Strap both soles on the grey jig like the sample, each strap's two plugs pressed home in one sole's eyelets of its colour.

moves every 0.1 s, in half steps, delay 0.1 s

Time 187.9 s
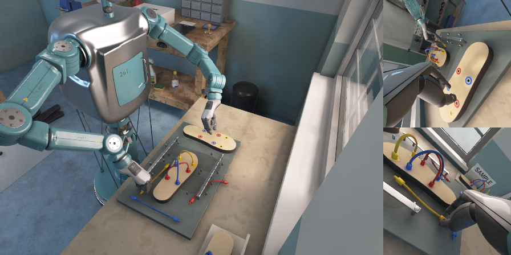C541 R463697385501600502586500448000t515536625i516558626m506544571e385610371 L533689460532593479554500584009t515470625i516436626m507456575e513641557

R502466498m500500497
R502458500
R502440504500502500500t501510497m500500497
R503418508
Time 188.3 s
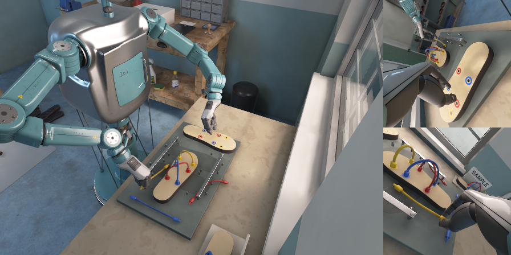C541 R464688385501600502585500448000t515536625i517558627m507544567e382607371 L533688460532593479554500584009t515470625i516436626m507456575e513641557

R505410509498502500500
R507422511498504500500m500500497
R507438511
R509450511500502502500
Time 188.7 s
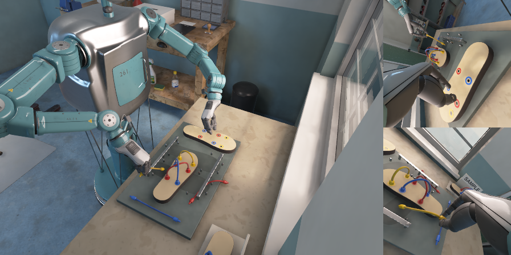C541 R465672387501600501584499446000t515536625i517558627m507544564e379603371 L533688460532593479554500584009t515470625i516436626m507456575e513641557

R509442511500504502500t502510497m500501499
R510418513500506500500
R514400514500506500500e511470495
R520394518500506500500
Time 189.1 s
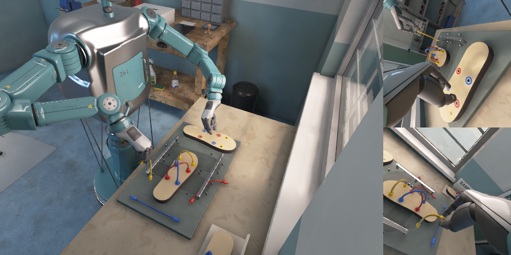C541 R467656389501600501582500443001t515536625i517558627m507545563e380599371 L532688460532592479554500584009t515470625i516436626m507456575e513641557

R531396524500506500500
R544404531500506500500
R557418537500506500500
R568436544500506502500
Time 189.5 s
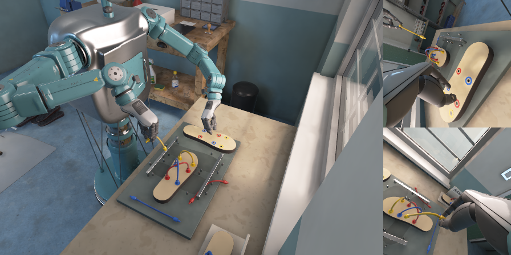C541 R474638394501600501580499440001t515536625i517558627m507545563e389594370 L532688460532592479554500584009t515470625i516436626m507456575e513641557

R577458549500506502500
R584480554500506500500e615470519
R588494557500506498500e617474531
R588500557500506498500e612478540
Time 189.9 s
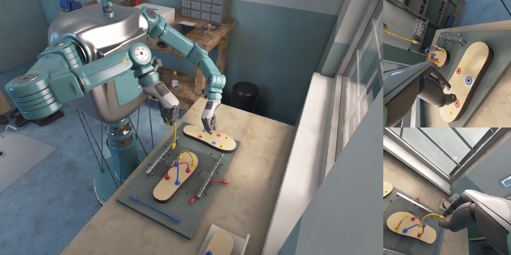C541 R492630407500600501577500436001t515536625i517558627m507545563e418585373 L533688460532592479554500584009t515470625i516436626m507456575e513641557

R590500557500506500500e609490547
R590500559500506500500e604494553
R590502559500506500500e599494562 L499496496508502499500
R590500557498506498500 L503484490522504497500
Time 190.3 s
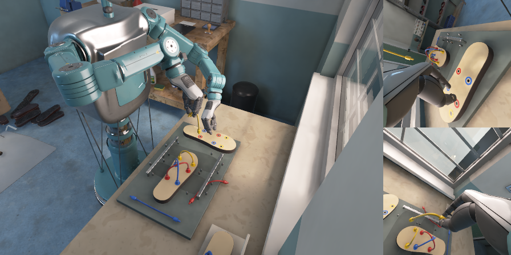C541 R511630419499600501574501432001t515536625i517558627m507545563e440583385 L532688460532593481555498584009t515470625i516436626m507456575e514641556

R583502552500506498500 L503464479528516494500
R570508545500506498500 L506446471527532492500
R557530537500506498500 L506436469511544491500
R544564529500506498500 L507438475489546491500
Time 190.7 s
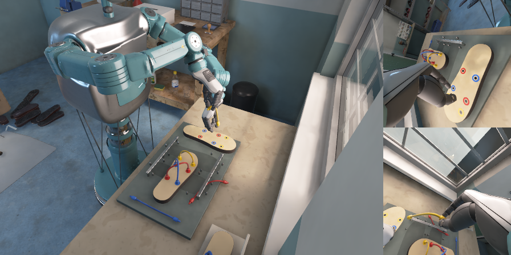C541 R526633429500600500570500429001t515536625i517558627m507545563e454585398 L534678455534593489570482570009t515470625i516436626m507456575e518632543

R533590522500506498500e530544528 L506454485467538492500
R522600515t503510497e525546525 L503472494452526490500
R513588508500504500500 L503490494448516489500
R504564503 L507502491454510488500
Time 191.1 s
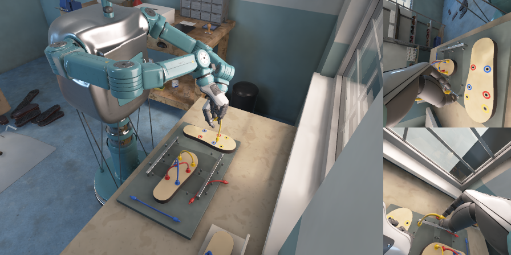C541 R531650432500600500568500427001t516536625i517558627m507545563e459592402 L535671452535585460582493557009t515470625i516436626m507456575e518633548

R502536502 L508510487467506492500
R502516500 L508514487483504496500
L507512489
hold
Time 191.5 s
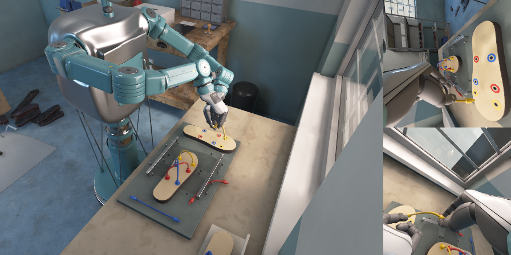C541 R532657433500600500567500426001t517536625i517558627m507545563e460597404 L536673448537573443584500555009t515470625i516436626m507456575e514640552

hold
hold
hold
hold
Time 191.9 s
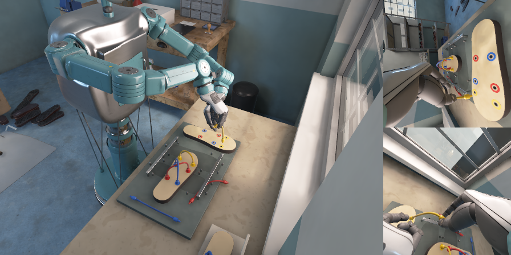C541 R532657433500600500567500426001t517536625i517558627m507545563e460597404 L536673448537573443584500555009t515470625i516436626m507456575e514640552

hold
hold
hold
hold
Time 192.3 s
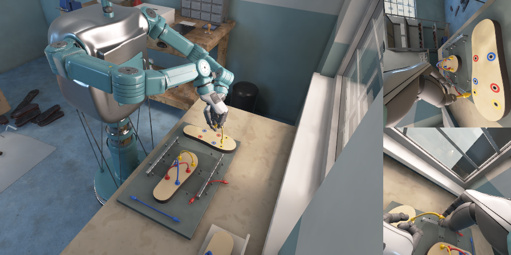C541 R532657433500600500567500426001t517536625i517558627m507545563e460597404 L536673448537573443584500555009t515470625i516436626m507456575e514640552

hold
hold
hold
hold
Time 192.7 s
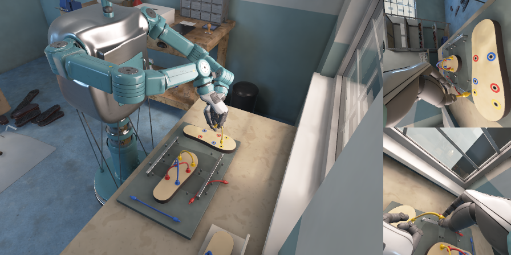C541 R532657433500600500567500426001t517536625i517558627m507545563e460597404 L536673448537573443584500555009t515470625i516436626m507456575e514640552

L504518487499500496500
L511534476499500492500
L515540472499500492500
L517534474
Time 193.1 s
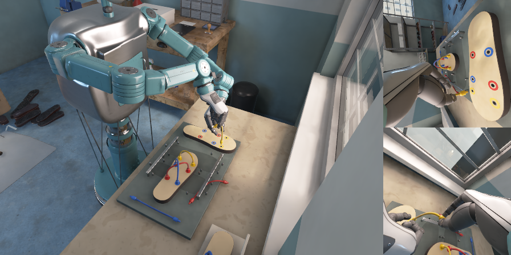C541 R532657432500600500567500426001t517536625i517558627m507545563e460597404 L538679444540572443584497555009t515470625i516436626m507456575e513642548

L512524480
Rt500510497i500490497 L508514487500500498500
hold
hold
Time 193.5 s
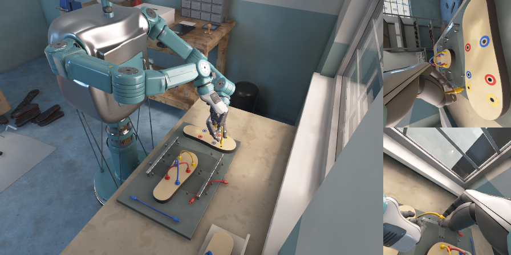C541 R532657433500600500567500426001t516536625i516558627m507545563e460597404 L540682441541571442584496555009t515470625i516436626m507456575e512642544

L500500500
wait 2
Lt500494500i500507500
L500502498
Lt500494500i501508500
Lt500494499i501508499
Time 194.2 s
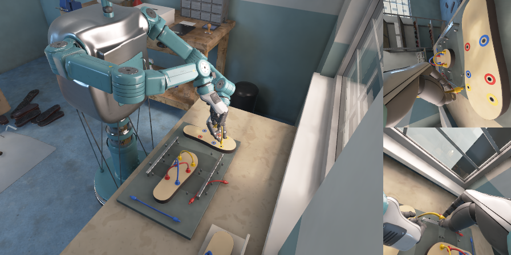C541 R532657433500600500567500426001t516536625i516558627m507545563e460597404 L540683441541571443584496555002t515466625i515440626m507456575e512642544

Lt500495500i501507499
Lt500495500i501507499
Lt500494499i501507498
Lt500491499i501508498
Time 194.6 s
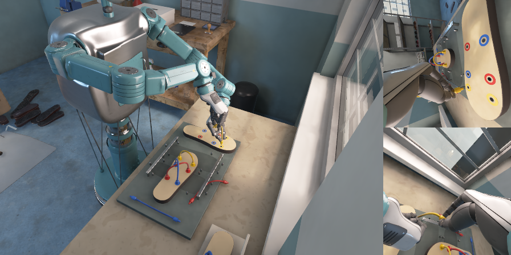C541 R532657433500600500567500426001t516536625i516558627m507545563e460597404 L540683441541571443584496555000t515463625i516445626m507456575e512642543

Lt500492498i501507498m500500499
Lt500489496i502512496m500500497
Lt501485495i503516495
Lm500500497
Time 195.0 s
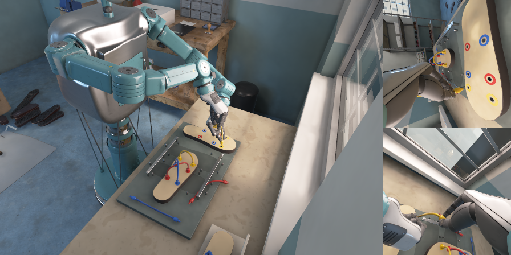C541 R532657433500600500567500426001t516536625i516558627m507545563e460597404 L540683441541571443584496555000t516464626i516447626m507456573e512642543

Lm500500497
Lm500500497
Lm500500497
R499504496503494496500 L502506502502500500500m500500497
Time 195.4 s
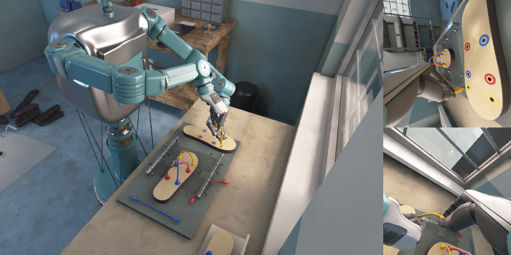C541 R532657433500600500567500426001t516536625i516558627m507545563e460597404 L540683441541571443584496555000t516463626i517446626m507456569e512642543

R500512488507486491500 L502512504504500501500m500500497
R499520480511478489500 L501512504504500501500m500500497
R501524476515472488500t499505499i501494498 L500510502m500500497
R501526476517470488500 L500506502502500500500
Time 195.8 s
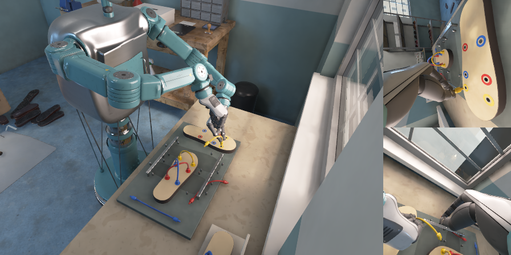C541 R532659431504600505574500432000t517541623i517552625m507545563e456599398 L541684442541572444584495554000t516463626i517446626m507456566e512642543

R501524478517474488500 L500502500m500499498
Rt500506498i501494498
Ri501493498
hold
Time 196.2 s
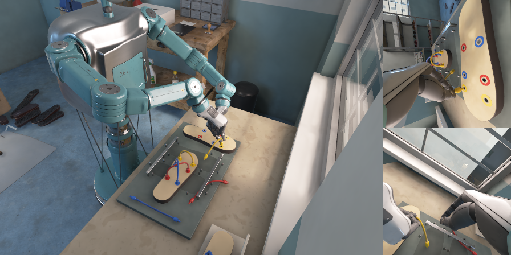C541 R533663427510598516584500446000t516541624i517552625m507545563e448604390 L541685442541573445584495554000t516463626i517446626m507455563e512643543

R500500500500500500500t500502499i501496498
Ri501497499m500500502
Rt500502499m500499503
R497504494498496500500t499501500i500499500m500500502
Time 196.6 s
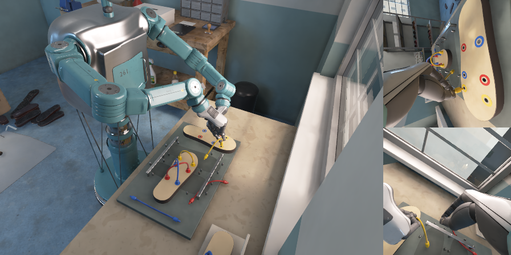C541 R533663427510598516584500446000t516541624i517553625m507545564e448604390 L541685442541573445584495554000t516463626i517446626m507455563e512643543

R490510483498486502500t499496500i499504500m500499505
R480520466496472502500t499491500i498510500m500499507
R471532449492460503500t500490501i499510500m500499508
R464540438490450503500i499508500m500499504
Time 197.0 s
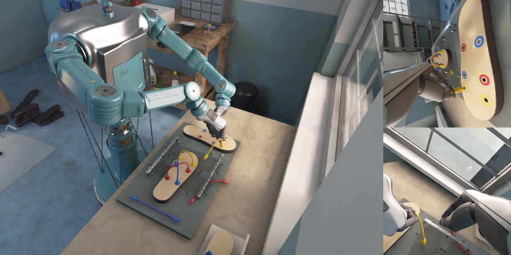C541 R530666422507599515591500458001t515535624i516558625m507543571e442605385 L541685442541573445584495554000t516463626i517446626m507455563e512643543

R461542434488446504500m500500502
R459542433488444502500e452496470
R459544431488442502500
R461540434488446500500
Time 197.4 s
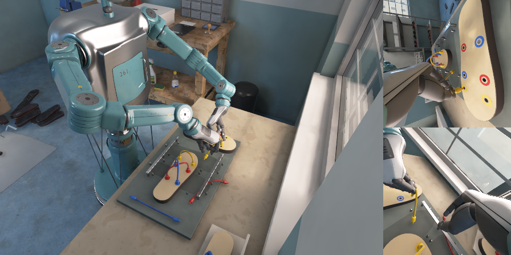C541 R522674410501600509600500491008t515530625i515564625m507543574e434605379 L541685442541573445584495554000t516463626i517446626m507455563e512643543

R466536442490452499500
R474528455492462499500
R482518470494474499500
R490510487496486499500
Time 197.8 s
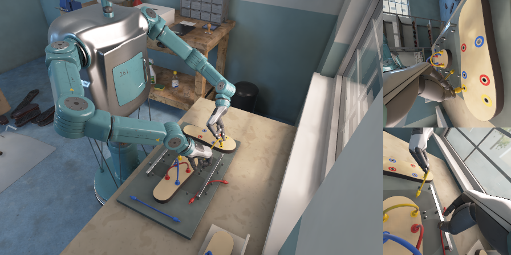C541 R515682397500600501596500526009t515530625i515564625m507543574e426607376 L541685442541573445584495554000t516463626i517446626m507455563e512643543

R495504495
hold
hold
hold
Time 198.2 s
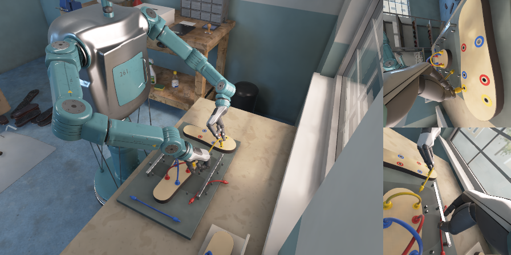C541 R514683395500600500595500530009t515530625i515564625m507543574e426608376 L541685442541573445584495554000t516463626i517446626m507455563e512643543

L500504500
L500506500
L500508500
L500506500
L500506500
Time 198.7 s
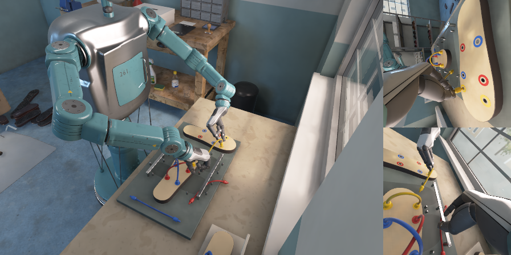C541 R514683396500600500595500530009t515530625i515564625m507543574e426608376 L541686442541573444584495554000t516463626i517446626m507455563e512643542

L500508502
hold
hold
hold
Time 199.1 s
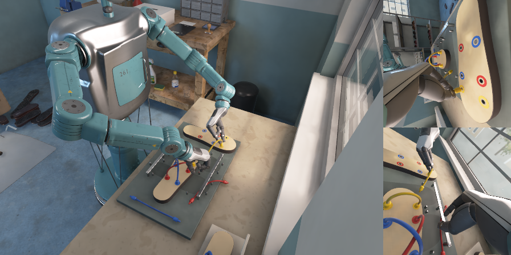C541 R514683396500600500595500530009t515530625i515564625m507543574e426608376 L541687442541573444584495554000t516463626i517446626m507455563e511643543

L502502498511500507500t500482494i502517494
L504504498520500516500t501477491i503521491
L504506498525500519500t500476491i502522491
L504508498527500519500
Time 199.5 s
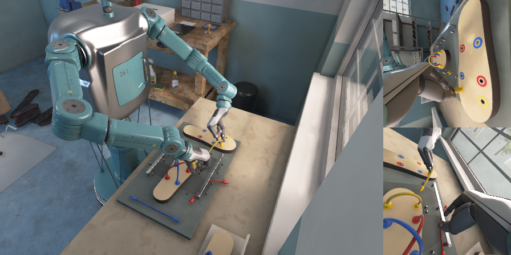C541 R514683396500600500595500530009t515530625i515564625m507543574e426608376 L541688442535580451584496554000t516462626i517446626m507455563e513640537

L504510498527500519500
L504514498526500517500
L504518499518500512500
L502518500
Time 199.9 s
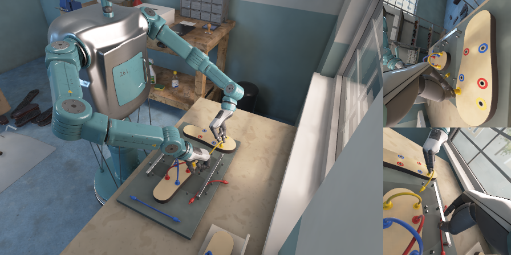C541 R514683396500600500595500530009t515530625i515564625m507543574e426608376 L541689442525591466585497553000t516463626i517447626m507455563e513633525

hold
R502500500 L502518504t501476491
hold
hold
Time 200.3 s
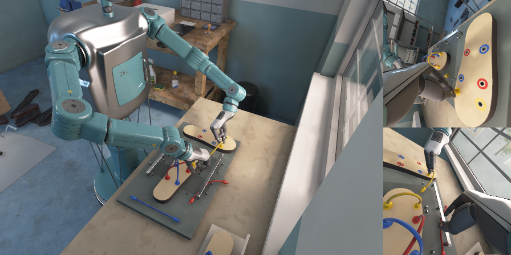C541 R514682396500600500595500530009t515530625i515564625m507543574e426608376 L541689442524591466585498553000t516463626i517447626m507455563e513633524

L501516504
L500512502
L500508500
L500504500
